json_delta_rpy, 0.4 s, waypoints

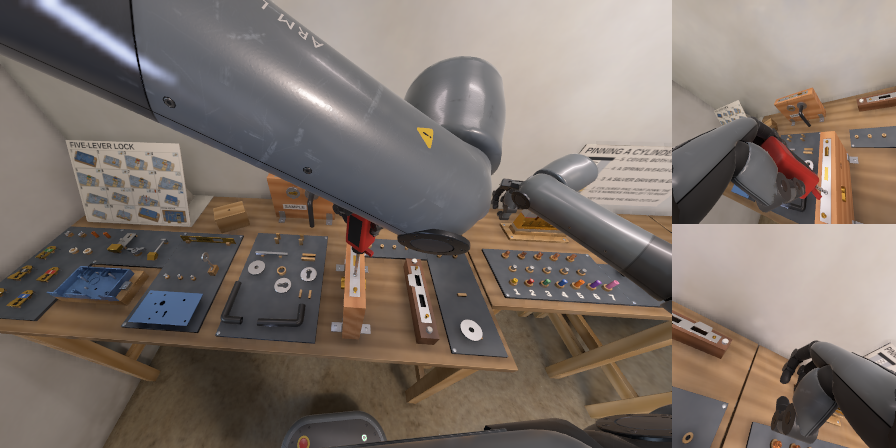R 588 -524 164, 0 0 -100, 92 -39 0, 8, tips 18 29 108, 25 63 109, 6 44 75, -13 40 66. L 398 -68 348, 0 0 -100, -87 -50 1, 34, tips 24 -20 124, 26 -73 125, 6 -69 124, -14 -43 56. Base. Camera 131 -6 613, 70 -5 -71, -7 -100 0

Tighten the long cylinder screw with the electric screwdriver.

{"right": {"position": {"x": 0.3, "y": -0.2, "z": -0.5}, "grip": 0.09, "thumb": {"thumb_x": 0.1, "thumb_y": 0.1, "thumb_z": 0.0}, "index": {"index_x": 0.1, "index_y": 0.1, "index_z": 0.0}, "middle": {"middle_x": 0.0, "middle_y": 0.0, "middle_z": 0.2}, "ring": {"ring_x": -0.2, "ring_y": 0.1, "ring_z": -0.6}}, "left": {"position": {"x": 0.9, "y": -1.8, "z": -0.2}, "rotation": {"roll": 0.0, "pitch": 0.1, "yaw": 7.7}, "grip": 0.21, "thumb": {"thumb_x": -4.2, "thumb_y": -48.1, "thumb_z": -21.0}, "index": {"index_x": -2.0, "index_y": 26.0, "index_z": -8.5}, "middle": {"middle_x": 0.0, "middle_y": 18.1, "middle_z": -9.0}, "ring": {"ring_x": 0.1, "ring_y": 0.0, "ring_z": 0.0}}, "base": {"forward": 0.1, "left": 0.0, "turn_left": 0.0}}
